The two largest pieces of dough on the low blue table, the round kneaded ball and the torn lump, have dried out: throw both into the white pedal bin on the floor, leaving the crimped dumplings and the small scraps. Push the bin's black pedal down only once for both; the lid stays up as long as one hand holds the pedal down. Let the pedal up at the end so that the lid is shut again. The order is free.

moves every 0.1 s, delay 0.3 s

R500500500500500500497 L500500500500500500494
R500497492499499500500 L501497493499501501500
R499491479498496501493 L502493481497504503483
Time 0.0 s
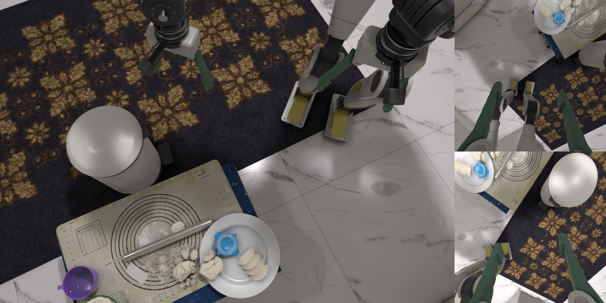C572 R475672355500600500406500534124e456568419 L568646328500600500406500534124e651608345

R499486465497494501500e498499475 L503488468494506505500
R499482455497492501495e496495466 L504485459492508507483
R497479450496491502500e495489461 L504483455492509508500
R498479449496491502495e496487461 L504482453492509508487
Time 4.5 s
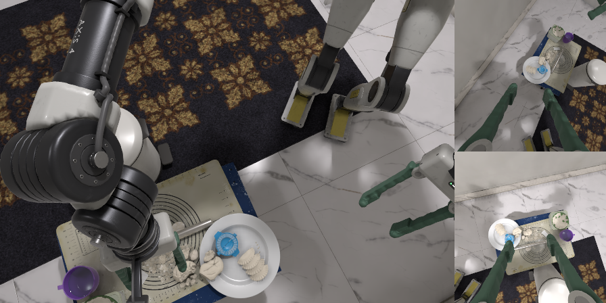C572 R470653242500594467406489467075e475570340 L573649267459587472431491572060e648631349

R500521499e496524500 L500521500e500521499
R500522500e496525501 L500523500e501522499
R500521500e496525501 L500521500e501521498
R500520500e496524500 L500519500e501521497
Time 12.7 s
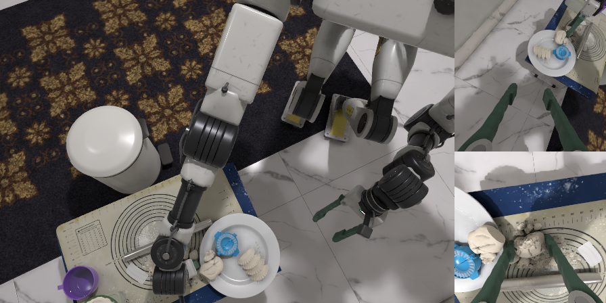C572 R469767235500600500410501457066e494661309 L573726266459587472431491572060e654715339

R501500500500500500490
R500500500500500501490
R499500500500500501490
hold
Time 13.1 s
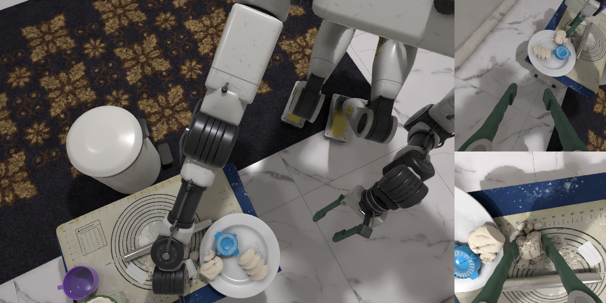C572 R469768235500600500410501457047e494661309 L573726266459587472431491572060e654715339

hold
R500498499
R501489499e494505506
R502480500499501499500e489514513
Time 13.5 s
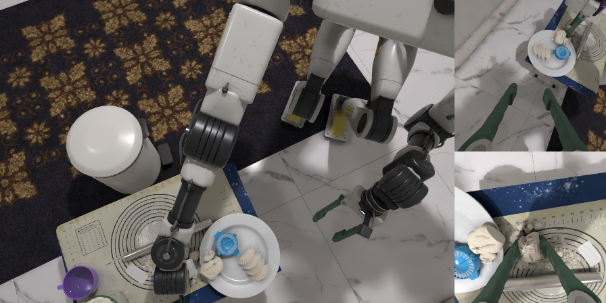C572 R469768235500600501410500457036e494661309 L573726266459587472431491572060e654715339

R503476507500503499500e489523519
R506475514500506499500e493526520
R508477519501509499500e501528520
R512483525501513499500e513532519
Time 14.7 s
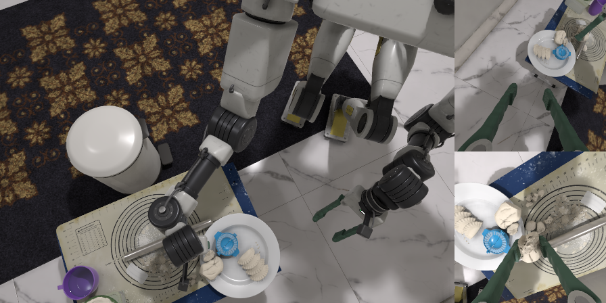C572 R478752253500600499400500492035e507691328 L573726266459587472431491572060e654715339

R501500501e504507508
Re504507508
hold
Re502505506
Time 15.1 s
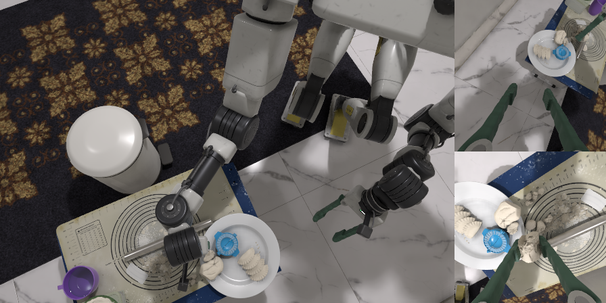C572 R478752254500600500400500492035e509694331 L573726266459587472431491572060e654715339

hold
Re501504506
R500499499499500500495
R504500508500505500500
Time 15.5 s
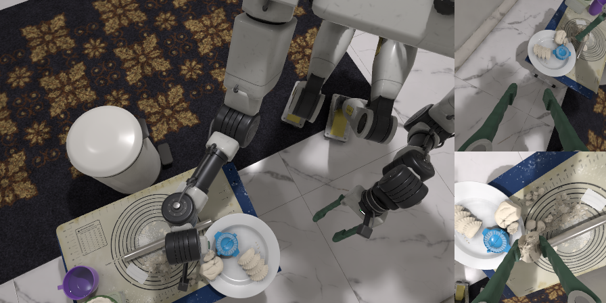C572 R478752254500600500400500492035e509696333 L573726266459587472431491572060e654715339

R509500520500512501500e511516520
R513500527500517501500e515520527
R514500529500518500500e515518528
R513501529501518500500
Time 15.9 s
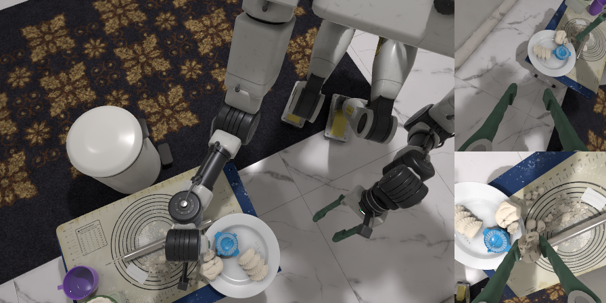C572 R479752256500600500400500498032e512700339 L573726266459587472431491572060e654715339

R513501528501518500500
R513500528501518500500
R514500529500518499496
R514500529500518499500
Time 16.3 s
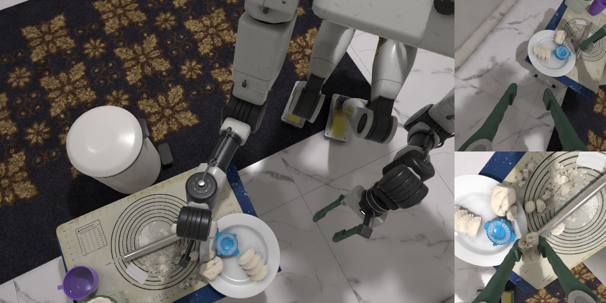C572 R485752269499600500403499525031e518707351 L573726266459587472431491572060e654715340

R513500528501518500500
R513500528501518500500
R513500529501517500500
R513500529501517500500
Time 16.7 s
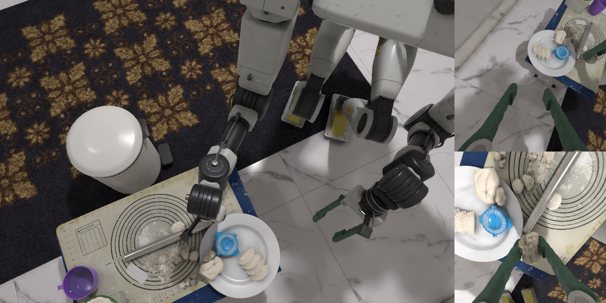C572 R491752281500600499414500551029e523712363 L573726266459587472431491572060e654715340

R514501528501518499500
R514502529500518499500
R514504530500518500500
R514510530501517500500
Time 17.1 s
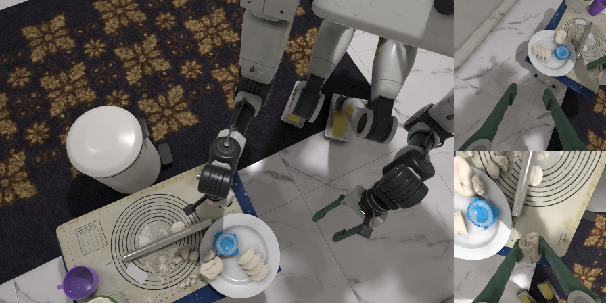C572 R497752294499600500431500572029e526714376 L573726266459587472431491572060e654715340

R514518530501515500500
R511521525500511500500
R508518518500507499500
R505511510500504499500
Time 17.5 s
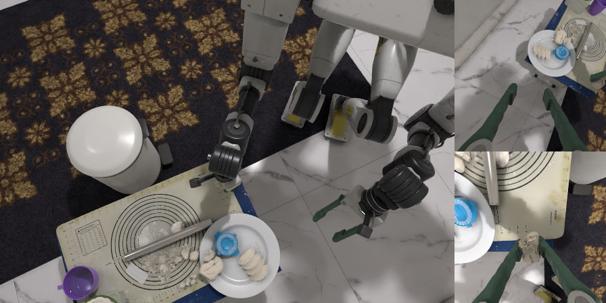C572 R503755307500600500452500588028e528715391 L573726266459587472431491572060e654715340

R502505503
R500501500
hold
hold
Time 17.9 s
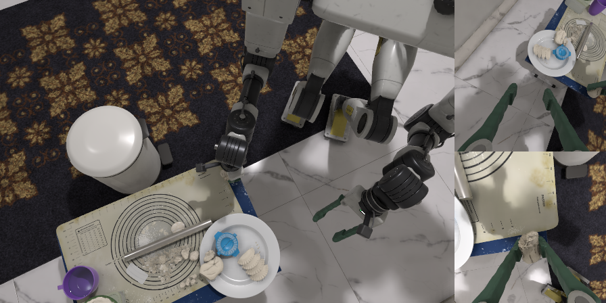C572 R506762314500600500461500592028e530715398 L573726266459587472431491572060e654715339

R500503500
R501509501
R501512501
R501513501500500500530
R501510500
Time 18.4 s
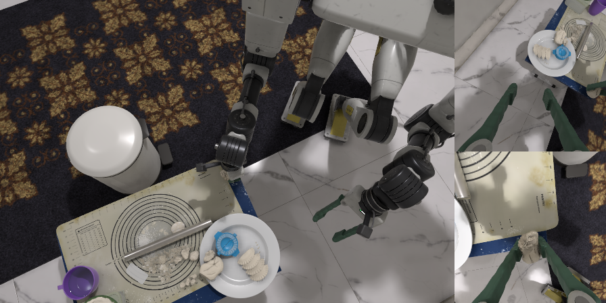C572 R506763314500600500461500592028e530715398 L573726266459587472431491572060e654715339

hold
hold
hold
hold
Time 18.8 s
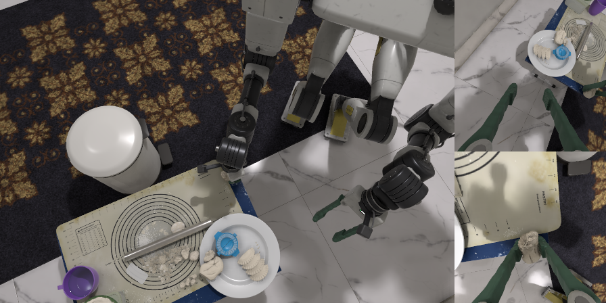C572 R507768314500600500461500592036e530715399 L573726266459587472431491572060e654715339

hold
hold
R498490499499500502500
R495478497497500504500
R493469493496498505500
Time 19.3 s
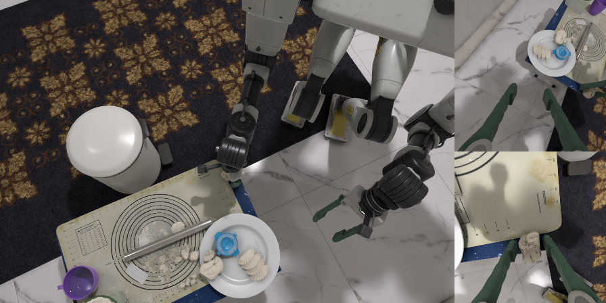C572 R507768314500600500461500592058e530715399 L573726266459587472431491572060e654715339

R493465487495496505500e488501493
R494470475496491504500e491502479
R496478465498486504500e493502467
R498486462499484503500e495500462
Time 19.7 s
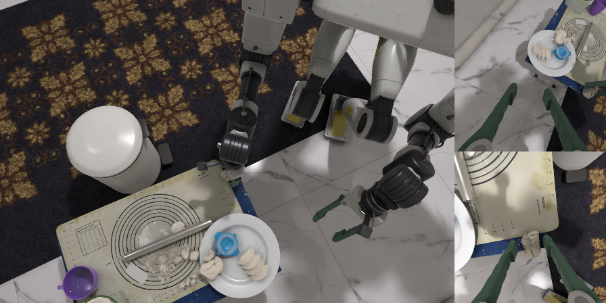C572 R505757312494600495459502591058e525715399 L573726266459587472431491572060e654715339

R497490463500484502504
R497493465501484502500
R496496466502483502508
R495498468502483502500
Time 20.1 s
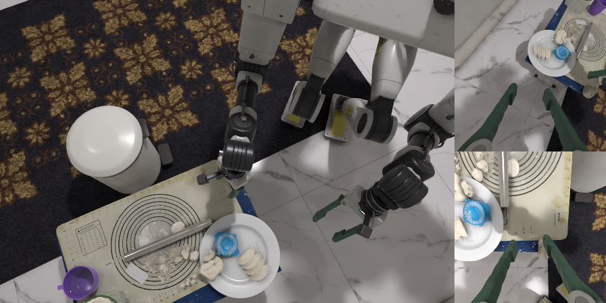C572 R503749299490599490444503582058e522715388 L573726266459587472431491572060e654715339

R495500469502484502504
R495501470503484502500
R495501470503484502504
R495501470503484501500
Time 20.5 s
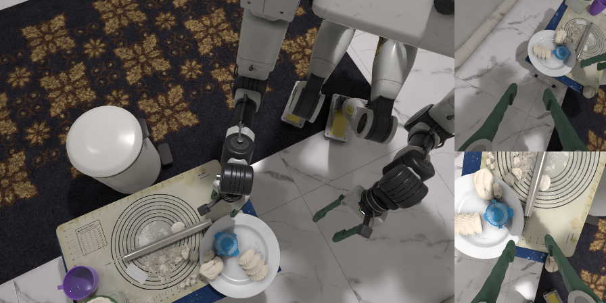C572 R501747284490599491425498566066e521714372 L573726266459587471431491572060e654715339

R495500470503484501504
R495500470502484502500
R495501470502484502504
R495501470503483502500
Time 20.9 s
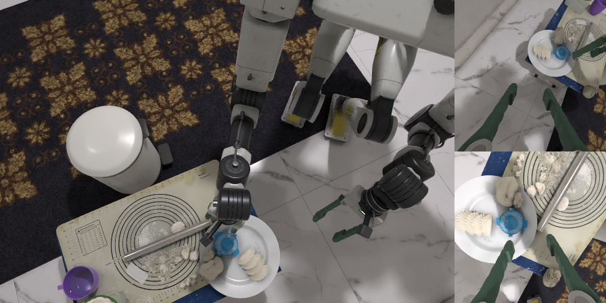C572 R499748269490599494410493542077e519709355 L573726266459587471431491572060e654715339

R494500470502483502504
R495500470502484502500
R495501470502484502504
R495501470502484502500
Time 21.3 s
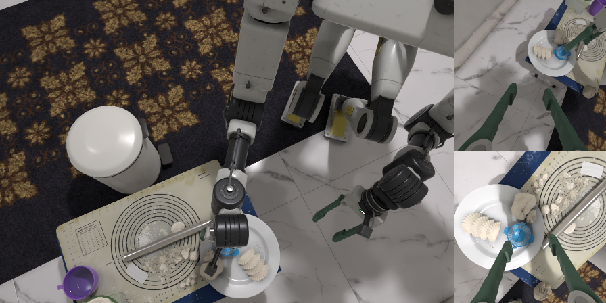C572 R496748256488599496402489517084e515703342 L573726266459587471431491572060e654715339

R495501471502484502500
R496500476502487501500
R497500483501491501500
R498500491
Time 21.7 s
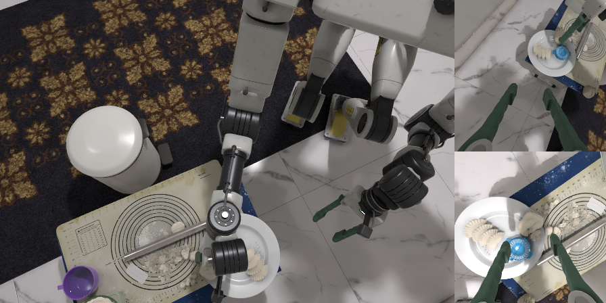C572 R494749243486599497401485493090e511694330 L573726266459587471431491572060e654715339

R499500497499499500503
hold
hold
R500500500500500500500
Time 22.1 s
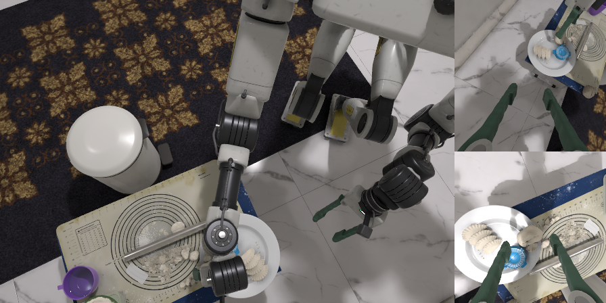C572 R493749236485599498403484481090e510690325 L573726266459587472431491572060e654715339

hold
hold
hold
hold
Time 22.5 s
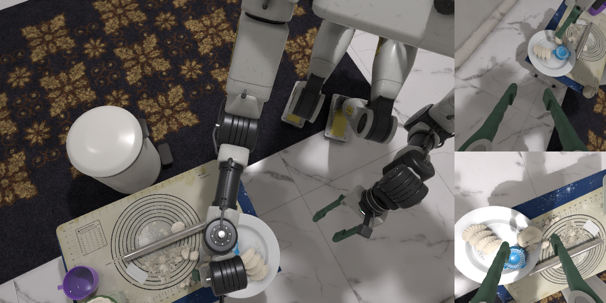C572 R493749236485599497403485481093e510690326 L573726266459587472431491572060e654715339

hold
hold
hold
hold
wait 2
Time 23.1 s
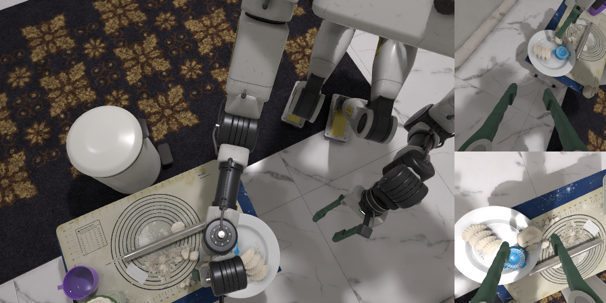C572 R493749236485599497403485481093e510690326 L573726266459587472431491572060e654715339

hold
hold
hold
hold
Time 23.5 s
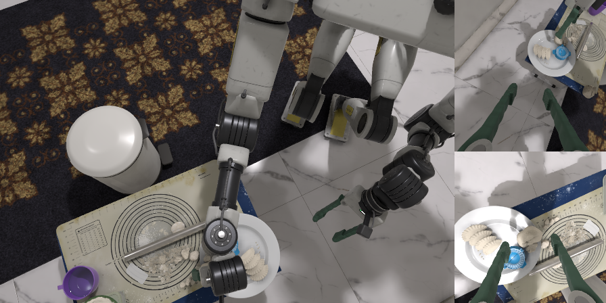C572 R493749236485599497403485481093e510690326 L573726266459587472431491572060e654715339

hold
R500516500
R500532500
R500535500
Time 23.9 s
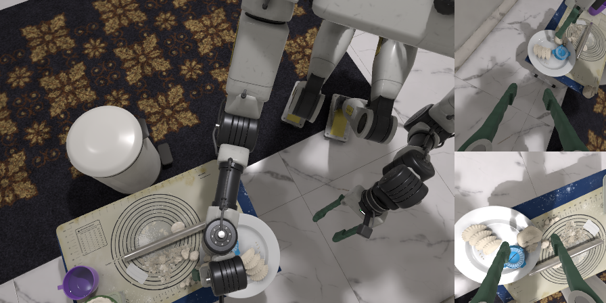C572 R493749236485599497403485481093e510690326 L573726266459587472431491572060e654715339

R499526500
R500514500
R500505500
hold
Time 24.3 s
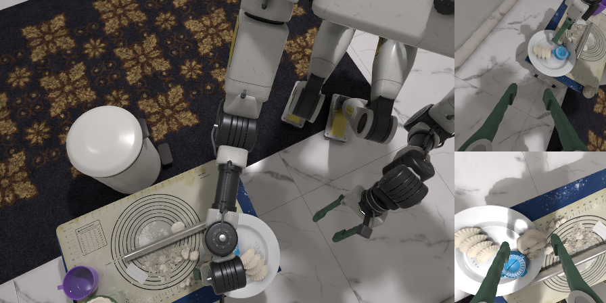C572 R493761236485599498403485481093e508689325 L573726266459587472431491572060e654715339

R500500500500500500460
R500500500500500500460
R500500500500500500460
R500500500500500500460
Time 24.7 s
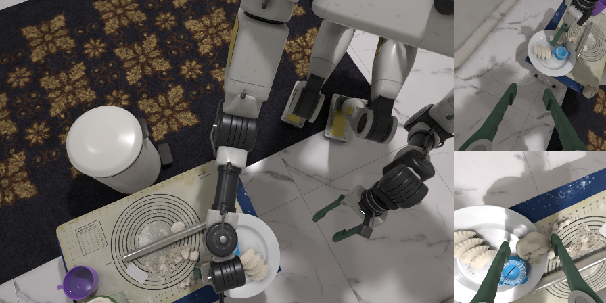C572 R493763236485599497403484481093e508689325 L573726266459587472431491572060e654715339

R501500500500500500490
R501500500500500500490
R500500500500500500490
R499500500500500500490
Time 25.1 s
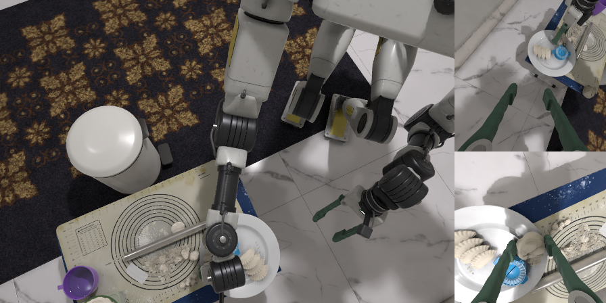C572 R493763236485599497403484481051e508689325 L573726266459587472431491572060e654715339

R499500500500500500490
R500500500500500500490
R500499500500500500490
hold
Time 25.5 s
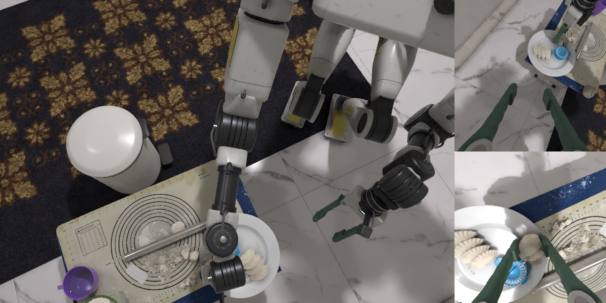C572 R493763236485599497403485481039e508689325 L573726266459587472431491572060e654715339

R500498500
R500490500500500500497
R501480500
R502472505500503500500
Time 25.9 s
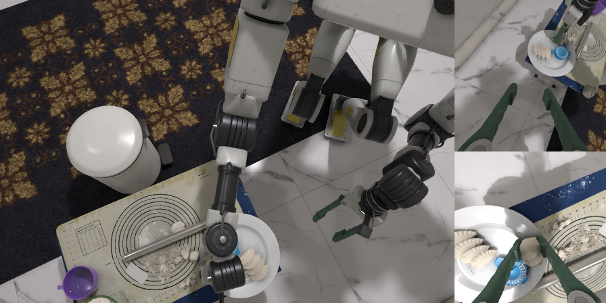C572 R493763236485599497403485481034e508689325 L573726266459587472431491572060e654715339

R504468511500507500500
R506476517500512500500
R508486523500515499496
R509495526500517499500
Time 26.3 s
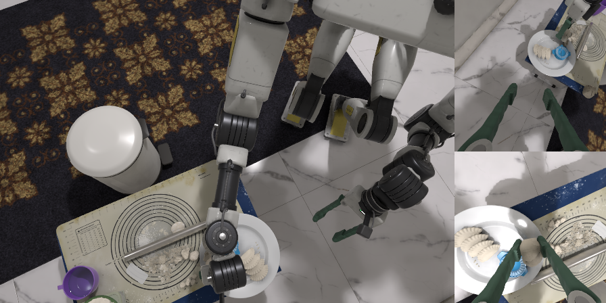C572 R493754238485599497402485484032e510692328 L573726266459587472431491572060e654715339

R509499525499517499500
R509502524499517498500
R509502524499517498500
R509502524499517498500
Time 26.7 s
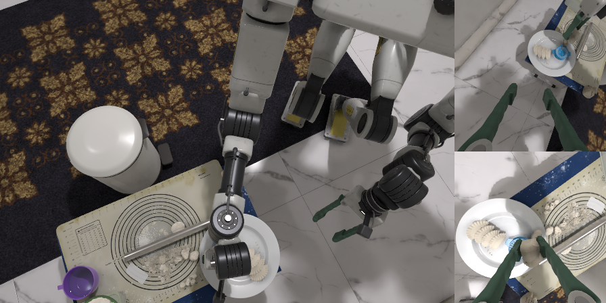C572 R497748248486599499401486507029e514699337 L573726266459587472431491572060e654715340

R509502525499517498500
R508502525499517498500
R508502524499517498500
R509502524498517498500
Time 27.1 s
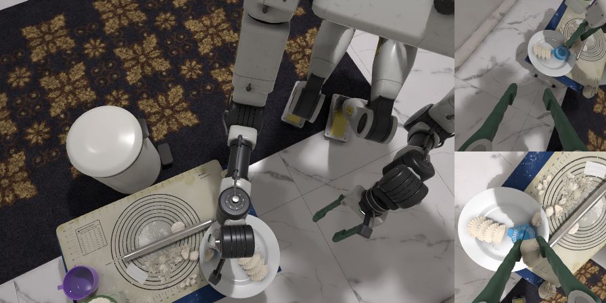C572 R501749258489599499406490533029e517705346 L573726266459587472431491572060e654715340

R509502524498517498496
R508501524499517498500e507508521
R508501524499517498500
R509502524499517498500
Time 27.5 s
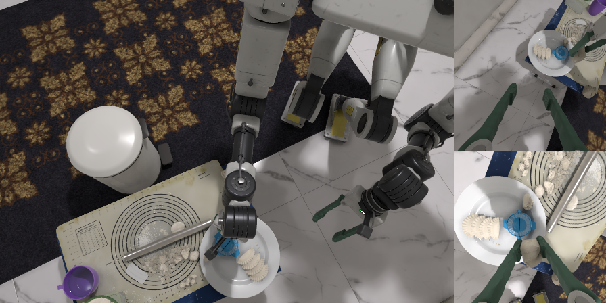C572 R504749268491600499416493554029e519708354 L573726266459587472431491572060e654715340

R509503525499517498500
R509505525499516498500
R509508526499516497500
R510516527500515497500
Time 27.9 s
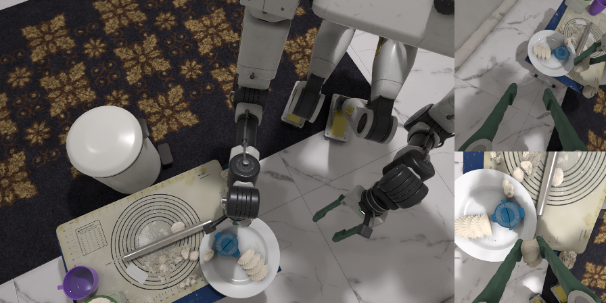C572 R508750280494600498435498576026e521713367 L573726266459587472431491572060e654715340

R510522527502513497500
R507521521502509497500
R505516514502505498500
R503508507501502499500
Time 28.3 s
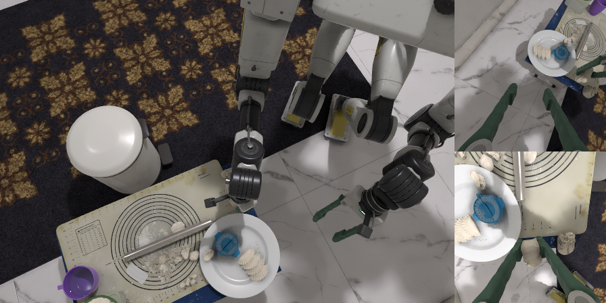C572 R512754290497600498452501588026e523714376 L573726266459587472431491572060e654715340

hold
R500500500
hold
hold
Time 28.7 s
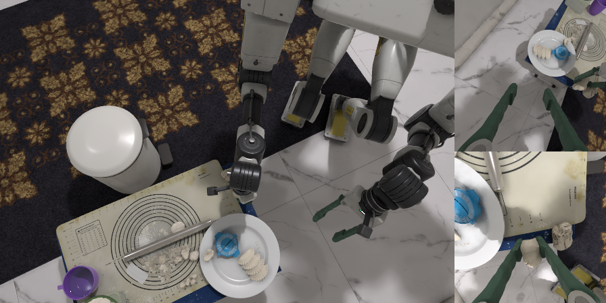C572 R515761297500600500461500592026e525715383 L573726266459587472431491572060e654715339

hold
hold
hold
hold
